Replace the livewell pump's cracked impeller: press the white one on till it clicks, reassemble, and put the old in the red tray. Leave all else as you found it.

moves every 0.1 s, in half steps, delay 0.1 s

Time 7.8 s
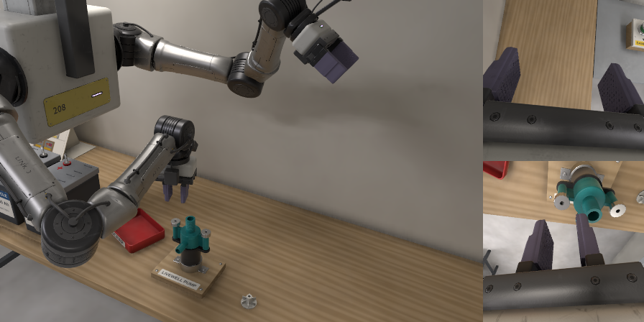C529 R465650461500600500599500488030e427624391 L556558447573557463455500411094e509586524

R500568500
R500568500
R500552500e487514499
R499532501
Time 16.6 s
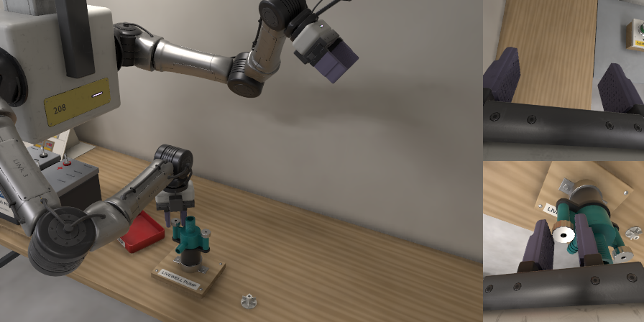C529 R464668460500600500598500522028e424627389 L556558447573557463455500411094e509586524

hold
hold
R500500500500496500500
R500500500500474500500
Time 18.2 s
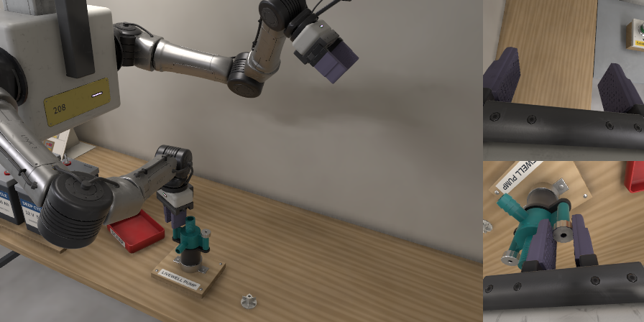C529 R464668460500600500428500570022e435606386 L556558447573557463455500411094e509586524

R500502503500390500500e519462506
R500502503500390500500
R500502503500390500500
R500502503500390500500
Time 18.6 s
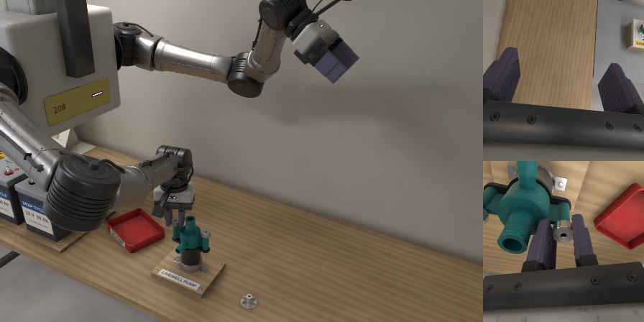C529 R464668460500600500400500504022e438598386 L556558447573557463455500411094e509586524

R500502503500390500500
R499502504500390500500e516466509
R499502504500390500500
R497502503500390500500
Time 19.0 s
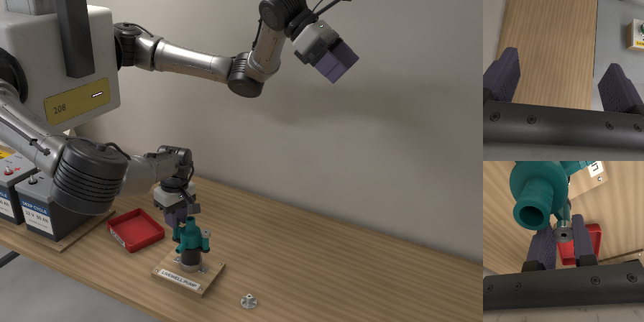C529 R465668460500600500438500422022e442591388 L556558447573557463455500411094e509586524

R497502503500390500500
R497502503500390500500
R499502501500390500500e513468515
R499502501500390500500
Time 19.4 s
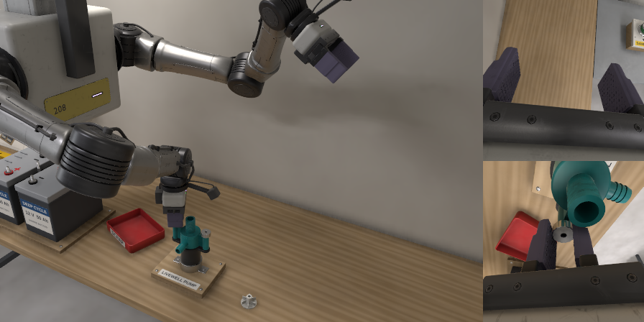C529 R465668460500600500516500401022e444585390 L556558447573557463455500411094e509586524

R499502501500392500500
R499502501500410500500
R499502501500432500500
R499502501500462500500
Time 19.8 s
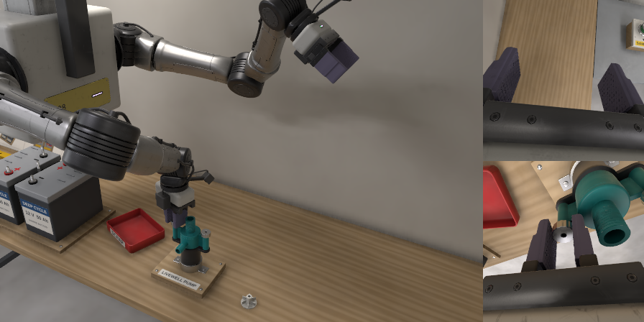C529 R465668460500600500578500437022e446579393 L556558447573557463455500411094e509586524

hold
hold
R499502501500500500510
R499502501500500500506
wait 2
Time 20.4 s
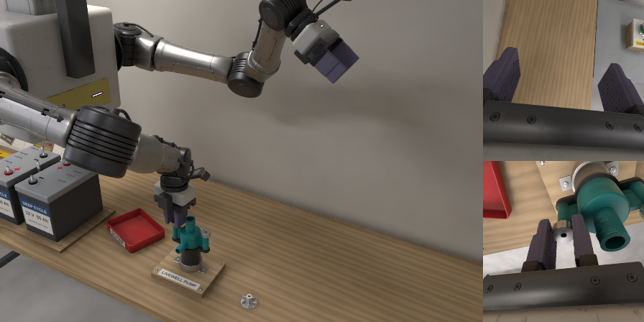C529 R465668460500600500585500447022e447578394 L556558447573557463455500411094e509586524

hold
hold
R501500499500506500500
R501500499500528500500
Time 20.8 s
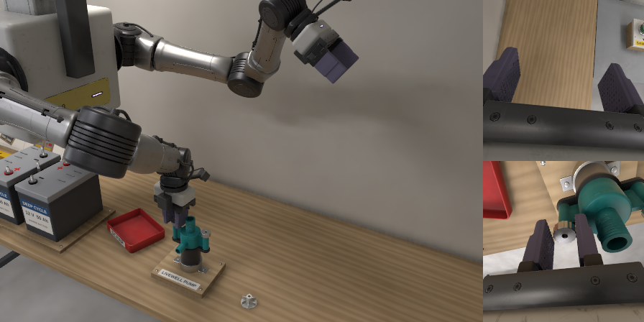C529 R464668460500600500585500447028e447578394 L556558447573557463455500411094e509586524

R500500500500554500500
R500500500500580500500e494516492
R500500500500600500500
R500500497500608500500
